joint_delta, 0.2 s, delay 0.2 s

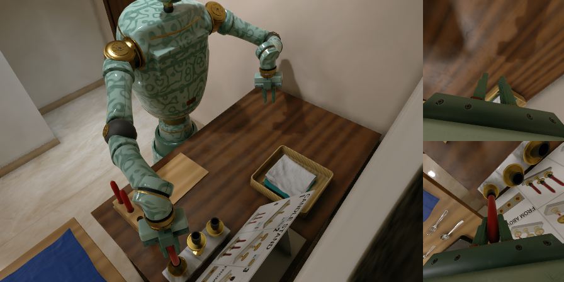R joints 74 39 -26 44 76 -115 54, 622 -529 206, 19 -9 -98, 49 87 1, 20. L joints 60 46 -55 124 109 -132 50, 438 205 179, 19 1 -98, 87 46 18, 24. Torso joints 312. Base. Camera 897 -651 897, -48 50 -72, 74 67 -2

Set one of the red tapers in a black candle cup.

R486507505525511488516497 L500500500500500500500500
